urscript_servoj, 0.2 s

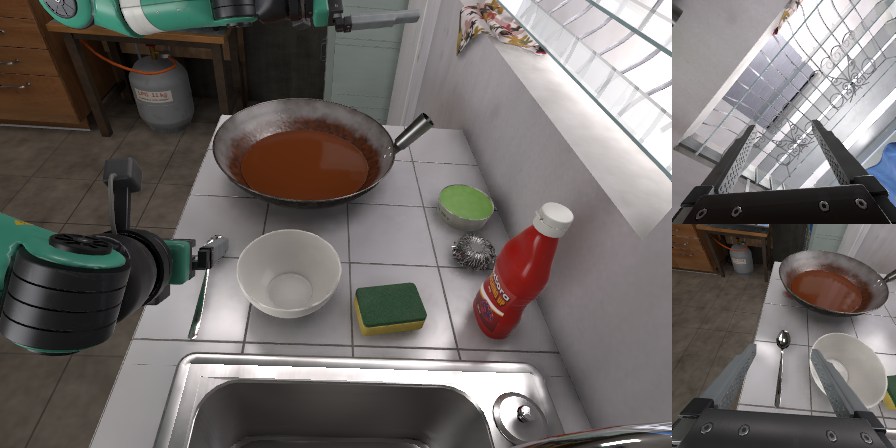R joints 25 5 87 -132 109 -104, 272 -138 131, 2 76 -64, 100 -3 0, 80. L joints -13 11 91 -71 -19 26, 562 151 367, 99 10 10, -14 73 67, 80. Torso joints 559. Base. Camera 416 -484 513, 9 71 -70, 100 -5 7
servoj([0.4386, 0.0818, 1.5130, -2.3070, 1.8963, -1.8232]) # right
rq_move(0) # right
servoj([-0.2216, 0.2002, 1.5895, -1.2387, -0.3373, 0.4471]) # left
rq_move(0) # left
set_torso([0.559])
set_base([0.000, 0.000, 0.0000])

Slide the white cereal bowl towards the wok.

servoj([-0.2881, 0.1924, 1.5688, -1.7019, -0.1356, 0.6413]) # left
